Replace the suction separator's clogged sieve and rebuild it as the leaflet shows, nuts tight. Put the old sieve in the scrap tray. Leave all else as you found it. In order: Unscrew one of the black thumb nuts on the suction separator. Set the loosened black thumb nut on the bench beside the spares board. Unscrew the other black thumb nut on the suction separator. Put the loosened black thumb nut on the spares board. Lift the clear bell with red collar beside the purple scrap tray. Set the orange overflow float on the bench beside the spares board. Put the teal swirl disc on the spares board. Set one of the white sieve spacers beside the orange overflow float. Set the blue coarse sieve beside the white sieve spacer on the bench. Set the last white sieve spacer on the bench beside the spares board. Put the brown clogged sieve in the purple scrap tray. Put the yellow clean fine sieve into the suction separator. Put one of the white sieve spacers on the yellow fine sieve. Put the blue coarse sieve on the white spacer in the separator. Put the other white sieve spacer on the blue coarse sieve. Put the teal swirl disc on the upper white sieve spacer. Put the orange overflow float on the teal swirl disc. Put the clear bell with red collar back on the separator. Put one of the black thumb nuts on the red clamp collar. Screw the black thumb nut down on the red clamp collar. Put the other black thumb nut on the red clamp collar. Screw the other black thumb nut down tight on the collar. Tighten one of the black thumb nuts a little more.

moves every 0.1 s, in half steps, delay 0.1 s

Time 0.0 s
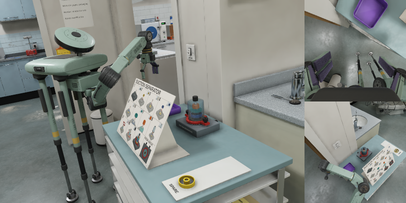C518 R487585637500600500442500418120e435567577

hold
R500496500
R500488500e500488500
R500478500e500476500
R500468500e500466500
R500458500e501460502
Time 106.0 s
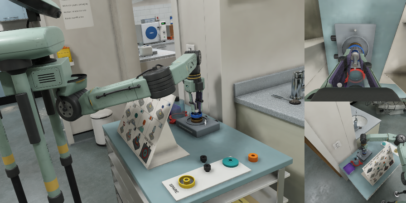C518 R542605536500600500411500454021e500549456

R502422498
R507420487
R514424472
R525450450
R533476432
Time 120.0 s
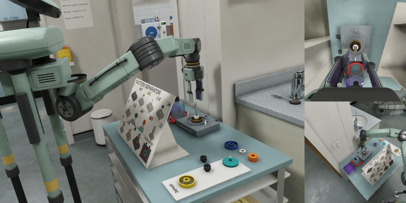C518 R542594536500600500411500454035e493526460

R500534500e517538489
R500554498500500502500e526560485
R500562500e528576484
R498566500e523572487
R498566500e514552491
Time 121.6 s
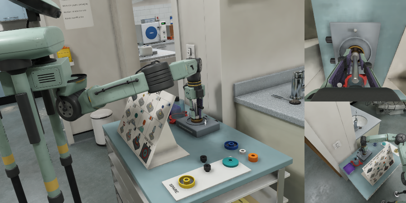C518 R542617536500600500411500454022e500547456

hold
hold
hold
hold
hold
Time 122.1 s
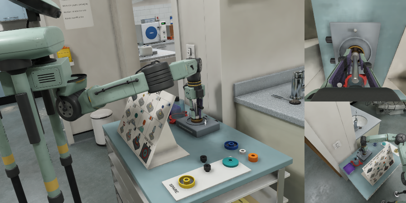C518 R542617536500600500411500454021e500547456

hold
R500478500
R500454500
R500434500
R500422500
R500418500
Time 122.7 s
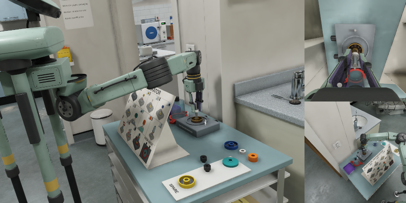C518 R542604536500600500411500454021e498541456

R501424496
R504446482e494490490
R504468464e496512472
R507498438e490520451
R510518416
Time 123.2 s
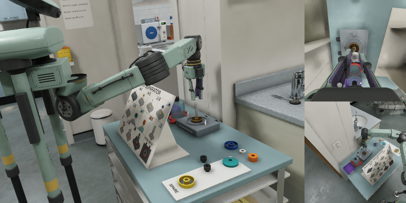C518 R542591530500600500411500454021e496538454

R511532404
R511540402
R511544404
R511548402
R510548406
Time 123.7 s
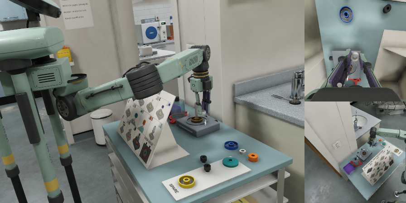C518 R546602502500600500411500454021e488545432

R511552404
R509552410
R509554410
R511558410
R510560416
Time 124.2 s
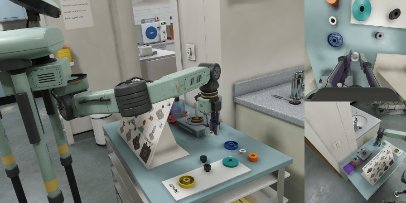C518 R548615479499600500411500454021e481552421

R505560438
R505556460
R502544480
R501530494500502498514
R500514500
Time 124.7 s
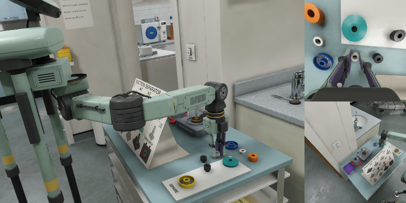C518 R549630466500600500411500454022e476560414

hold
hold
R500500502
hold
hold
hold
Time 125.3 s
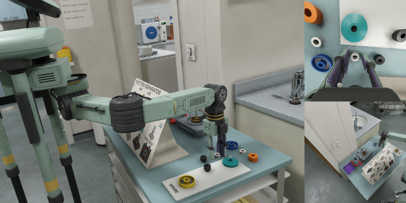C518 R549631466500600500411500454035e476560414

R500478500500500500532
R500454502
R500430510
R497418524
R496416548
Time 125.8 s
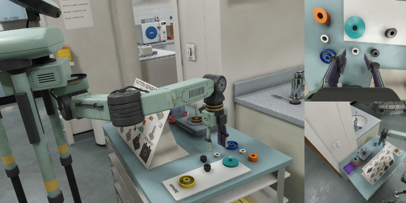C518 R549617469500600500411501454060e476553415

R493428570
R489442586
R490456592
R489464596
R488468600500498502500
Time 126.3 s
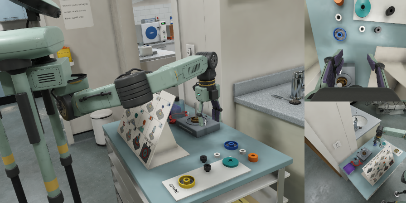C518 R547603489500600500411500454067e482546424

R488472600
R488476604500500500500
R490480604
R490482602
R489486598
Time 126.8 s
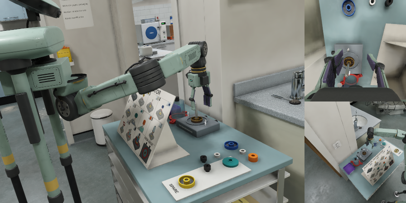C518 R544596517500600499411499454067e492541441

R489490590
R493496570
R497500542
R498502520
hold
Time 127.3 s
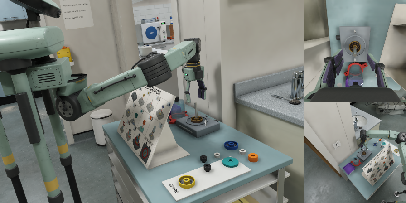C518 R542594535500600499411499454067e498540457

hold
hold
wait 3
R500518500
R500540500
R500560500
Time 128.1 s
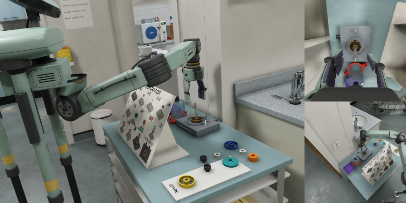C518 R542596536500600500411500454067e498541457

R500572500
R500574500
R500574500
R500558500
R500540500
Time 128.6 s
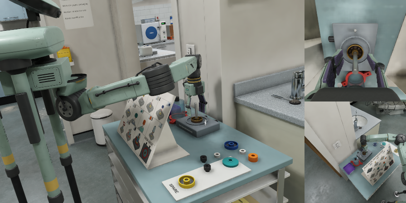C518 R542615536500600499411499454067e501549456

R498522500
hold
hold
R500498500500500500478
hold
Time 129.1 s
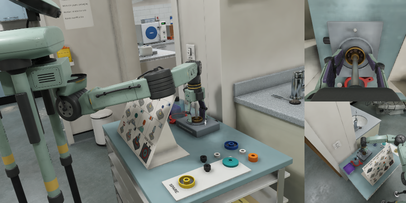C518 R542620536500600500411500454067e501552455

hold
hold
hold
hold
hold
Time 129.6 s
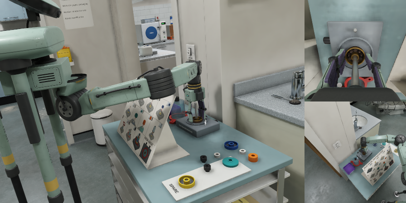C518 R542620536500600500411500454054e501552455

hold
hold
hold
R500478500
R500452500
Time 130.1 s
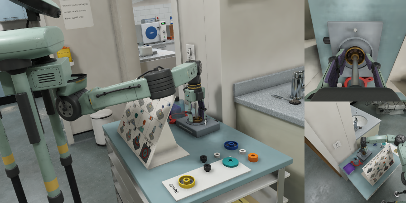C518 R542620536500600500411500454054e501552455

R500432498
R500422500
R502416500
R500416500
R500432500
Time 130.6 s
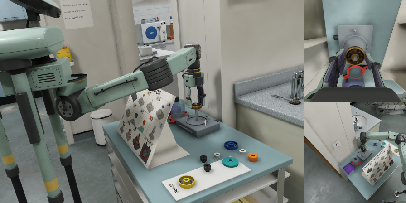C518 R542599536499600500411499454054e499544456

R500452500
R500474500
hold
hold
hold
hold
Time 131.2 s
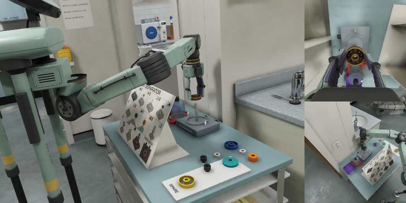C518 R542591535500600500411500454054e498538457

hold
B499501500
B498504500
B497508500
R500500502 B495512500
B494515500
B493518499
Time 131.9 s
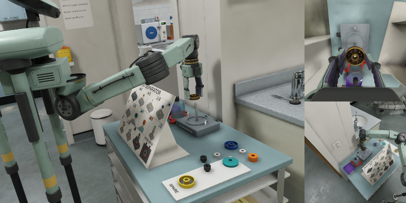C518 R540591538500600500411500454054e496539460

B491521499
B490524499
B489527500
B488530500
B487532499
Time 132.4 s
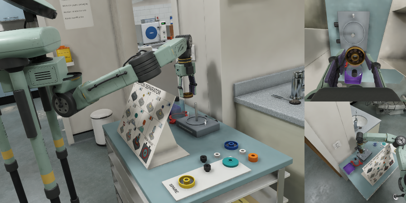C518 R533591549500600500411500454054e489539471

B486534499
B485535499
B484538499
B483540499
B483542499
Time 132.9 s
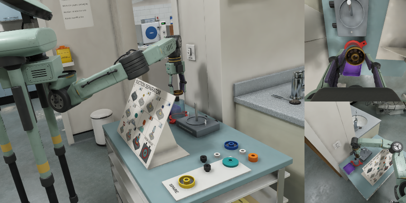C518 R522591565500600500411500454054e478539487

B483542499
B482543499
B481545499
B481545499
B482544499
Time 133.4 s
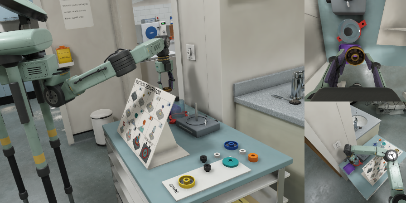C518 R508591586500600500411500455054e463539508

B482545499
B482545499
B481545499
B482543499
B483542499
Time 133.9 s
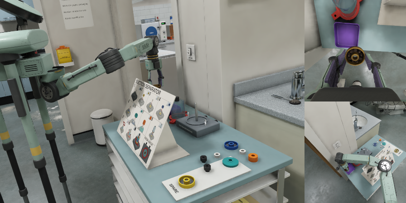C518 R494591608500600500411500455054e449539530

B483541499
B483540499
B484538499
B485536499
B486534499
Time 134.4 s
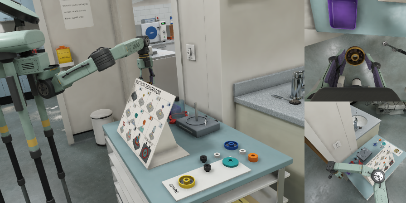C518 R481591627500600500410500455054e436538550

B487532499
B488529499
B489526500
B491523500
B492521499
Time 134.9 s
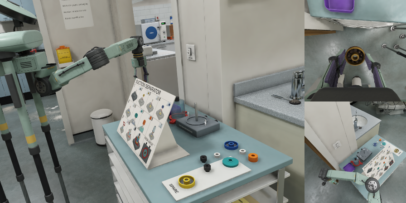C518 R472591642500600500410500456054e426539565

B493518499
B494514500
B495511500
B496508500
hold
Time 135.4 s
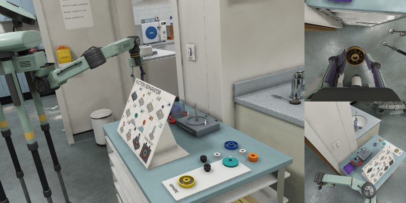C518 R467591650500600500410500456054e421539573

hold
R500500498502500500500
R500500500
hold
hold
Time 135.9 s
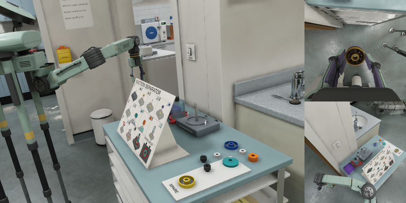C518 R466591650500600500410500456054e421539573

hold
R513504484
R531512465
R550524445
R560534432
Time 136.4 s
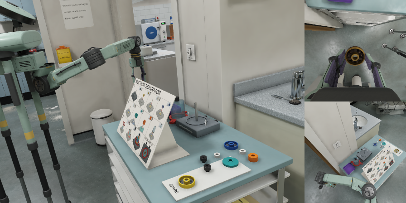C518 R469592647500600500410500456054e420540572

R565540427500498500500
R566544425
R566546425498498498500
R565546427
R565546427
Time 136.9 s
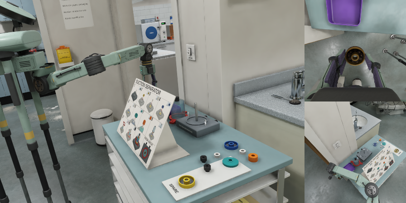C518 R487603628499600500411499455054e421548566

R565546427
R563544427
R560538432498498498500
R547528448
R533520466
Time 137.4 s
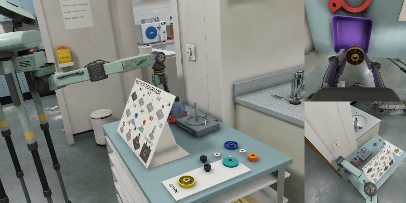C518 R504615608499600500411499454054e423556568

R518508483
hold
R500500502500500500500
hold
hold
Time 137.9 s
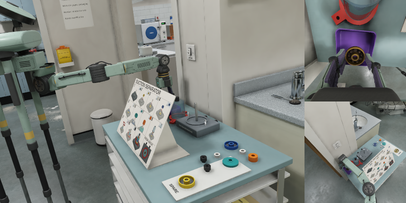C518 R508617603500600500411500454054e424558570

hold
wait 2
R501512504
R500524508
R500540508
R500548502
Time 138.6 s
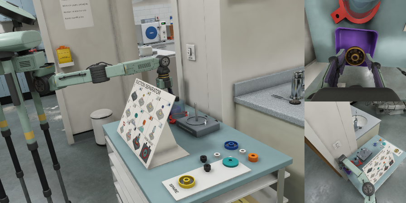C518 R508621604500600500411500454054e425561570

R500540500
R500528498500500500511
R500512500
R500504500
hold
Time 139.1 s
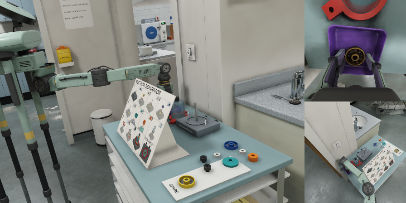C518 R508629604499600500411499454059e425564570

hold
hold
R500482500
R500460500
R500438500500500498503
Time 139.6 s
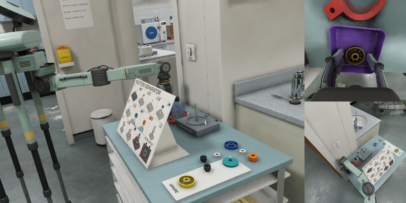C518 R508626604500600500411500454065e425563570

R498422498500500500503
R492414490
R483410482
R471416470500500500500
R465424461
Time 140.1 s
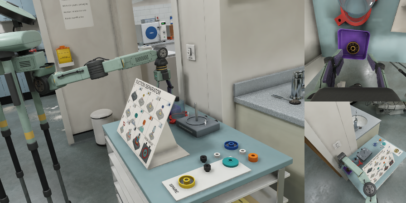C518 R505603601500600500411500454068e421550566

R463436458
R465452461
R472470468
R481488480
R491498492
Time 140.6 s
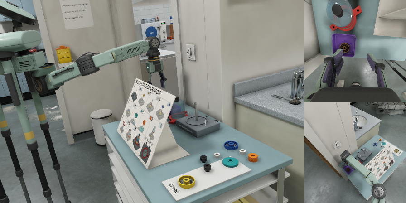C518 R496591591501600500411500454068e414544555

hold
hold
hold
B501498500
B502495500
R500502498 B503492500
